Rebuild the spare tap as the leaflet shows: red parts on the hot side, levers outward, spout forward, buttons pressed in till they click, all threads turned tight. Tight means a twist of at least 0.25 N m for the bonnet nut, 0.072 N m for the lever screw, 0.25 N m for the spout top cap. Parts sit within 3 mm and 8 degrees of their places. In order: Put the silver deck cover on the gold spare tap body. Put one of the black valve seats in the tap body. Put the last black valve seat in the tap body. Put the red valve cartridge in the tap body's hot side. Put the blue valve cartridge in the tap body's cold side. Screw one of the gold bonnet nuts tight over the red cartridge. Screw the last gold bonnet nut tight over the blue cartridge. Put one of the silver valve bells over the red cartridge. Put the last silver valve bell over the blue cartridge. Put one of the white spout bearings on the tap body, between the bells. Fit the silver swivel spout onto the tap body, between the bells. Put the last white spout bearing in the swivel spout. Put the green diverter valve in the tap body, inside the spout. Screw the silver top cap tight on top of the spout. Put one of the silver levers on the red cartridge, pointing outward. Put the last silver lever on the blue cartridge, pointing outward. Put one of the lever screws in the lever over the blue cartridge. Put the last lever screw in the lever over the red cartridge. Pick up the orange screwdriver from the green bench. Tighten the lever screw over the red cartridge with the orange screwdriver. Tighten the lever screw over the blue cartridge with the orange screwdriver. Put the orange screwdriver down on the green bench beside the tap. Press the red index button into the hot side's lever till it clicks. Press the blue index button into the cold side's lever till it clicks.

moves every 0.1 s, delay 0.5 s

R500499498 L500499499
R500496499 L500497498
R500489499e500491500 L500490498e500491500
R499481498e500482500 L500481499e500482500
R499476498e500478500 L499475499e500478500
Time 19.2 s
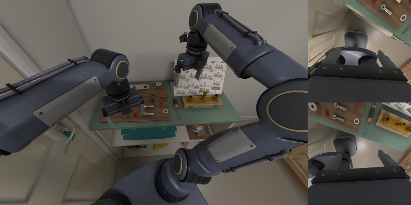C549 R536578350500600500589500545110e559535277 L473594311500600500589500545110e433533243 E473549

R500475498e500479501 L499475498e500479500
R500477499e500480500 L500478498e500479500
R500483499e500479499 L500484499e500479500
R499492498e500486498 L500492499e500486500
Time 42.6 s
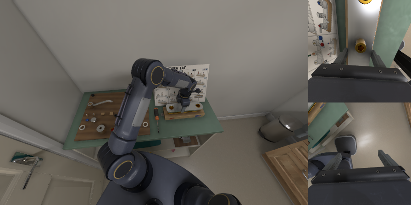C552 R616577274500600500590500457110e572534211 L547662366501600500511500401067e493559329 E525552

L498502499
L499502500
L499502501500500499500
L499502500500501499500
hold
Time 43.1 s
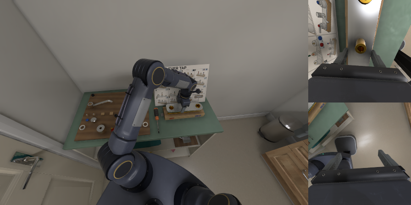C552 R616577274500600500590500457110e572534211 L547662366499600500511500401067e494559329 E525552

L499499499
L499500500
L499502500
L499503500
L499503499
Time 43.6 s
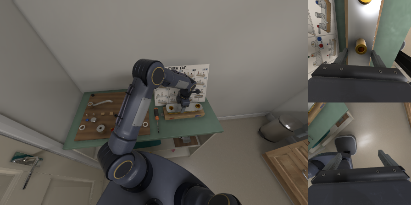C552 R616577274500600500590500457110e572534211 L547663366500600500510500401067e494560329 E525552

L499502499
L499502499
L499502500500499499500
L499502500
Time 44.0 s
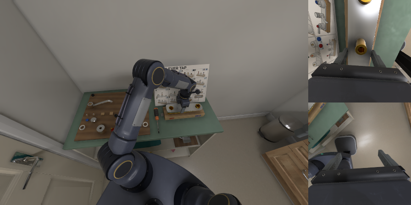C552 R616577274500600500590500457110e572534211 L547664366500600500510500401067e494560329 E525552

L499503500
L499503499
L499503500
L499502499
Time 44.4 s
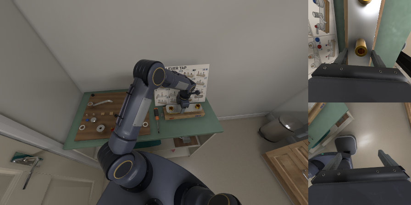C552 R616577274500600500590500457110e572534211 L547666366500600500510500401067e494561330 E525552

L499502499500500500500
L499502499500500500500
L500502499500500500500
L500501499500500499500
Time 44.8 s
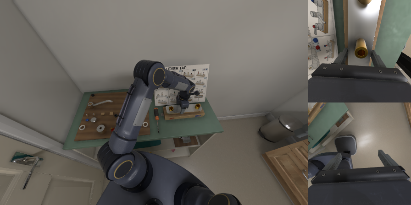C552 R616577274500600500590500457110e572534211 L547667366501600500511500401067e495561330 E525552

L500501499500500498500
L500501499500500498500
L500500499500500498500
L500500499
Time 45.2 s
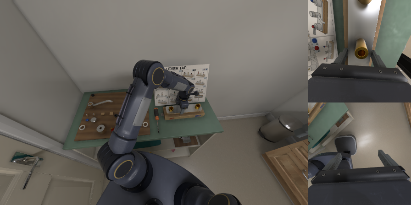C552 R616577274500600500590500457110e572534211 L547668366503600500511500401067e494562331 E525552

L500500500
L500501500
L500502500500499499500
L499502500500499500500
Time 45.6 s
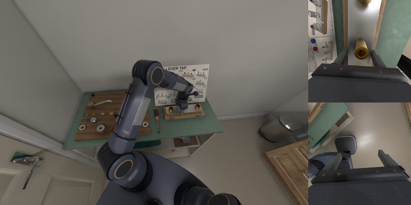C552 R616577274500600500590500457110e572534211 L547669366506600500511499401067e493562331 E525552

L499503499
hold
L499502499
L498502499
hold
L499499499
hold
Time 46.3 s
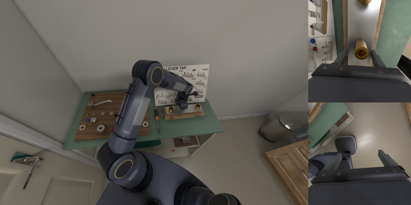C552 R616577274500600500590500457110e572534211 L547670366506600500511499401067e493562332 E525552

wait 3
L499498499500500503500
L499497499500500506500
hold
L500500499
L500501500
hold
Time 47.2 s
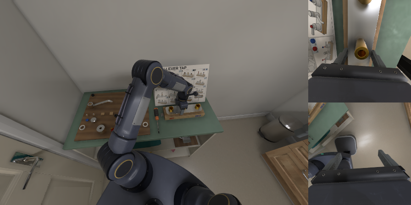C552 R616577274500600500590500457110e572534211 L547669366506600500511499401067e493562332 E525552

hold
hold
L499500499
L499500499501500502512
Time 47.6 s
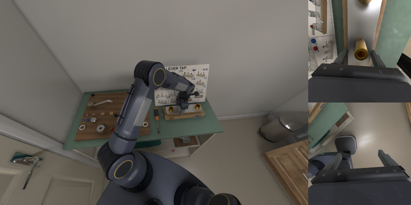C552 R616577274500600500590500457110e572534211 L547669366502600500511500401067e495562331 E525552

hold
L500499499500500501500
hold
L499498500
L498491500
L498481500
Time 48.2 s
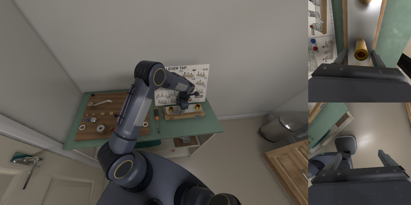C552 R616577274500600500590500457110e572534211 L547669366501600500511500401067e495562331 E525552

L499467500
L499458499
L498462499
L493473500500498500500
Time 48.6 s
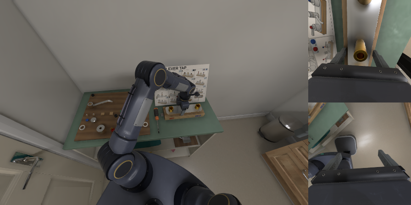C552 R616577274500600500590500457110e572534211 L548669366501600500511500401079e496562331 E525552

L479484505500495500500
L463492508500492499500
L451498511500489499500
L446502512500486499460
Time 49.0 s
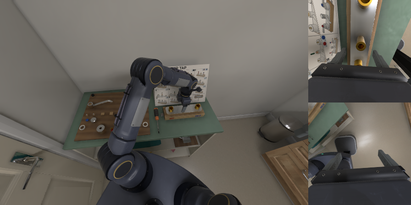C552 R616577274500600500590500457110e572534211 L547656366500600500511500401079e492557327 E525552

L444504512500485499500
L444504512500484499500
L444504513501483499500
L444505513501482499500
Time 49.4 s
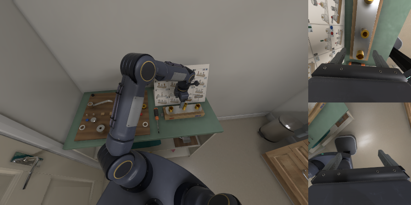C552 R616577274500600500590500457110e572534211 L539648368501600501518500402079e484551325 E525552

L444505512501481499500
L446504512501481499500
L446504512501480499500
L447504512501480499500
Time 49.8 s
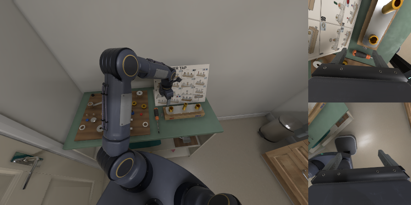C552 R616577274500600500590500457110e572534211 L516650373503600501539500408069e471547324 E525552

L450504512501481499500
L450504512501481499500
L449504512502481499500
L449504511502481499500
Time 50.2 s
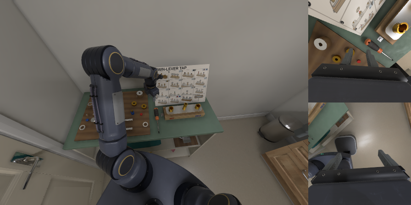C552 R616577274500600500590500457110e572534211 L492652379504600503563500422039e461546322 E525552

L451504511502481500500
L451504511502481500500
L451504511502481500500
L449504511502481500500
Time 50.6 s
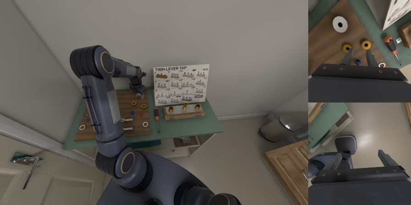C552 R616577274500600500590500457110e572534211 L470654385504600506583500444039e453546322 E525552

L448504512501481500500
L449504512501481500500
L447504512502480500500
L446504511502481500500
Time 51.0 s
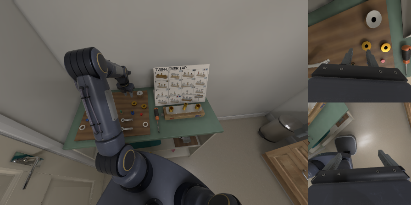C552 R616577274500600500590500457110e572534211 L449656390503600509595500470039e448548324 E525552

L445504511502481501500
L444505512502482501500
L444505513502483501500
L445505512502483501500
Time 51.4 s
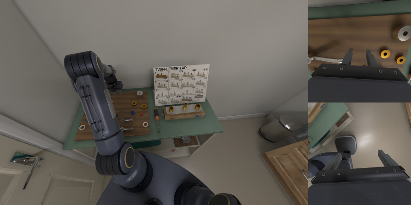C552 R616577274500600500590500457110e572534211 L426658396500599512600500499039e442553328 E525552

L444505512502484501500
L445506511502486500500
L451508510502488501500
L459511509501490501500
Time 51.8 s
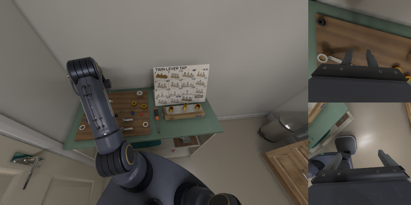C552 R616577274500600500590500457110e572534211 L406660400497599513597500524039e436562334 E525552

L475512506501494501500
L489513502501497501500
L497507500
L500503500
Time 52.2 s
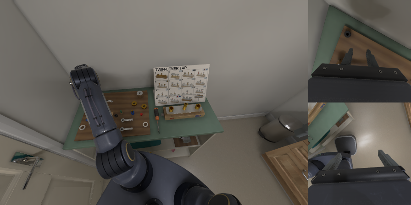C552 R616577274500600500590500457110e572534211 L379663407493599514588500548039e426577339 E525552

hold
hold
hold
hold
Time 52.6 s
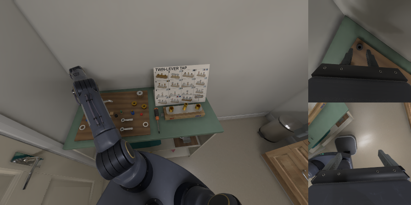C552 R616577274500600500590500457110e573534211 L367669409490599514582500557039e420592342 E525552

hold
L501498498
L502498498
hold
hold
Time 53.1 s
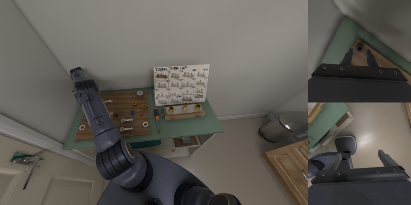C552 R616577274500600500590500457110e573534211 L367670410490598514582500557039e420592342 E525552

hold
L499502500
L498506501
L498510501500500499500
L498511501
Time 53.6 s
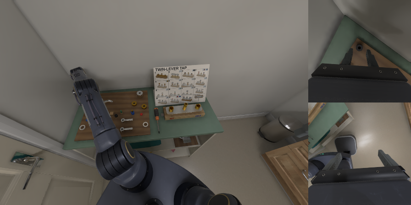C552 R616577274500600500590500457110e573534211 L367670410490598514582500557039e420592342 E525552

L498510500
L500507500
L501503499
hold
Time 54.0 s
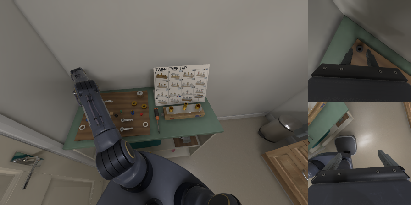C552 R616577274500600500590500457110e573534211 L367672410490598514582500557039e419594342 E525552

hold
L500499499500500500461
hold
hold
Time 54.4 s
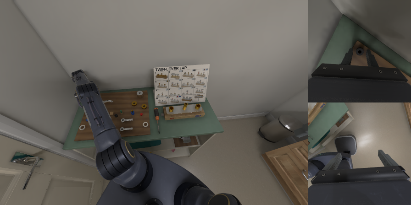C552 R616577274500600500590500457110e573534211 L366677411491599514582499557039e418599342 E525552

hold
hold
hold
hold
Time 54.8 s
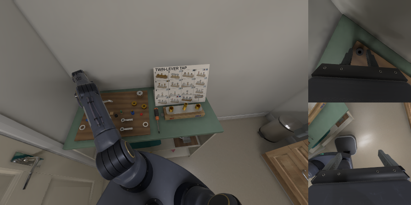C552 R616577274500600500590500457110e573534211 L366677411491599514582500557038e418599343 E525552

hold
L504492498
L510487497500501500500
L524484493500504501500
L539484487500507500500
L551485484500509500500
L554489483500509500500
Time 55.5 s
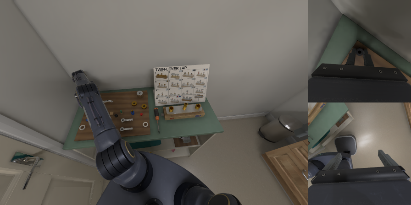C552 R616577274500600500590500457110e573534211 L366677411491599514582500557022e418599343 E525552

L556491483499510500500e528460489
L554491483499511499500e526467488
L554491483499512499500e523470486
L554491483499512500500e520473485
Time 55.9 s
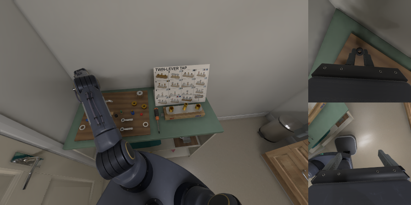C552 R616577274500600500590500457110e573534211 L376671408491598515585500552022e425583341 E525552

L556491483500513500500
L556492483500513500500
L554492484499513500500
L555491484499514500500
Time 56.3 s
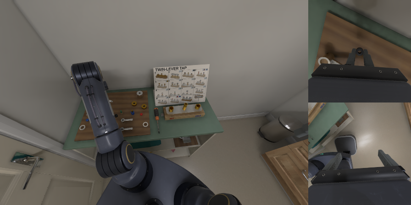C552 R616577274500600500590500457110e573534211 L396668402493598516591500541022e436565336 E525552

L555491484500514499500
L555491483500514499500
L555492483500514500500
L554491484500514500500
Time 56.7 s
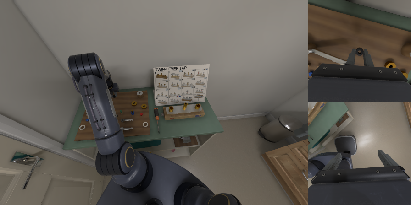C552 R616577274500600500590500457110e572534211 L423664395496598517598500521022e444554329 E525552

L554492484499514500500
L554492484499513500500
L556491483500513500500
L554491483500513499500
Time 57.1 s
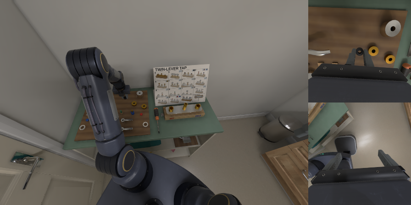C552 R616577274500600500590500457110e572534211 L446660388500599517600500500022e451547322 E525552

L554491484500513499500
L554492484500513500500
L554492484500512500500
L555492483500511500500
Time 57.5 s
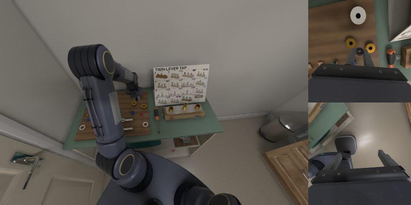C552 R616577274500600500590500457110e572534211 L470657381503599516598500480022e458543318 E525552

L555492483500510499500
L553494483500510500500
L548496486500508500500
L542500487500507499500
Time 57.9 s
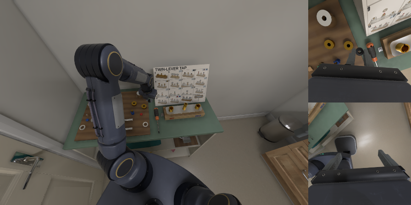C552 R616577274500600500590500457110e572534211 L494653374506599516592500461022e465541315 E525552

L526506492500504499500
L512509496500502499500
L503508499
L499504499
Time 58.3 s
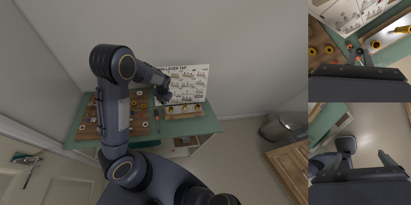C552 R616577274500600500590500457110e572534211 L517650367508599515585501447022e474541313 E525552

L499501499
hold
hold
hold
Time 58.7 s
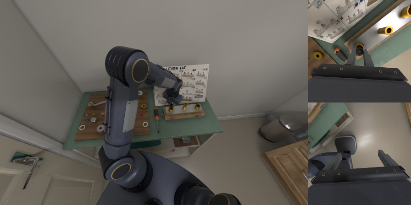C552 R616577274500600500590500457110e572534211 L530652364510599514581500441022e481543314 E525552

hold
L497500500
hold
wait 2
L500500499500501500500
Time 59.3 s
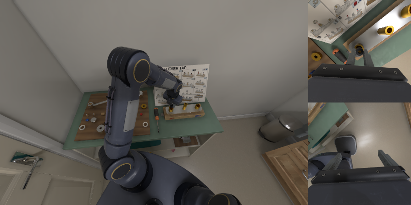C552 R616577274500600500590500457110e572534211 L530654364510599514581500441022e482544315 E525552

L500501499
L499502500
L499504499
L499505499
L499505499500500501500
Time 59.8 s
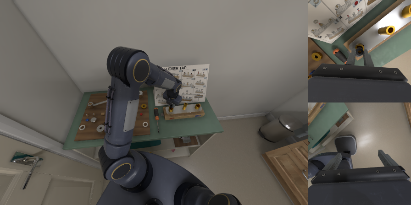C552 R616577274500600500590500457110e572534211 L530654364510599514581500441022e482544315 E525552

L499505500
L499505500500500500500
L499505499
L499505499
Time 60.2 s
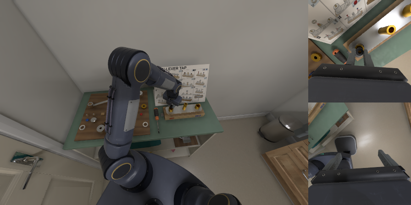C552 R616577274500600500590500457110e572534211 L530655364510599514580500441022e482544316 E525552

L499505499
L499505499
L499504499
L499502500
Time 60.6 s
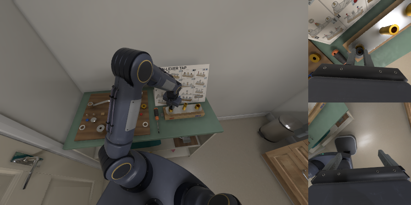C552 R616577274500600500590500457110e572534211 L530658364509599513580500441022e484545317 E525552

L499499499
L499499500
hold
hold
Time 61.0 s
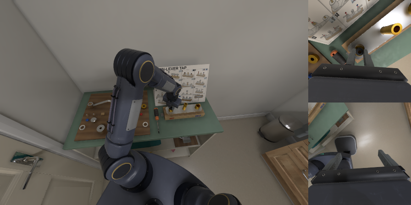C552 R616577274500600500590500457110e572534211 L530660364509599513580500441022e485546318 E525552

hold
hold
L499499499500500500512
hold
hold
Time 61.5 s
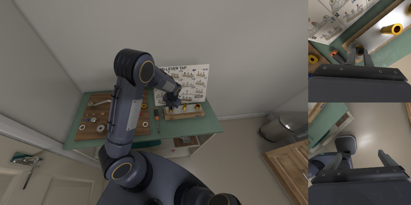C552 R616577274500600500590500457110e572534211 L530660364509599513580500441022e485546318 E525552

hold
L499499500
L496495500500501500500
L490491499500502500500
L475491497499505500500
L460494497499509501505
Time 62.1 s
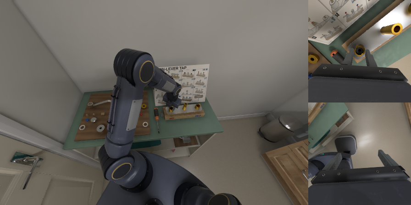C552 R616577274500600500590500457110e572534211 L530660364509599513580500441034e485546318 E525552

L450498497499512501500
L446502496498515501500
L445504496498516502500
L445504497499517503500
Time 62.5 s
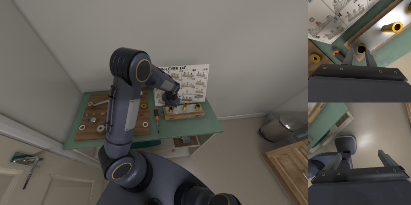C552 R616577274500600500590500457110e572534211 L527658364510599513579500439034e482545317 E525552

L445504496499518503500
L446505496498518503500
L445505497498518503500
L446504497499518503500
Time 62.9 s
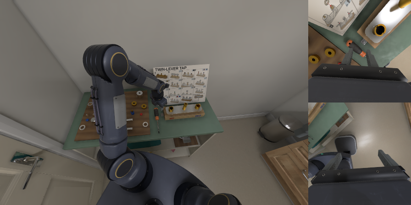C552 R616577274500600500590500457110e572534211 L505658362510599509566500425039e467542317 E525552

L445504496499519503500
L446504496499519503500
L445504497499518503500
L444505497500517503500
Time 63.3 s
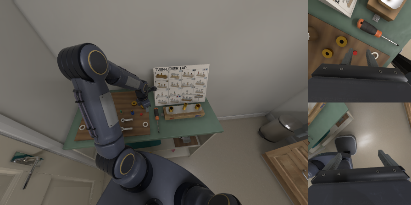C552 R616577274500600500590500457110e572534211 L482660361508600504544500410039e453542315 E525552

L444506497500516503500
L447507497500514503500
L454508497500512502500
L462510497500509502500
